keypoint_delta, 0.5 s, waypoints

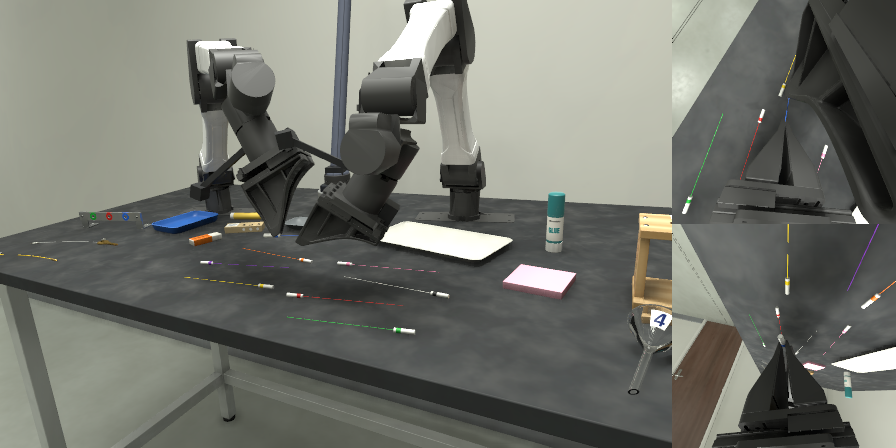R -102 189 674, 42 83 -36, 23 29 93, 5. L -61 202 662, -54 83 12, 21 -1 98, 0. Camera 280, -2 27 96, 100 7 0

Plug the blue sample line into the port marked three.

R464501495477507496478505487 L525511493512507499514509499
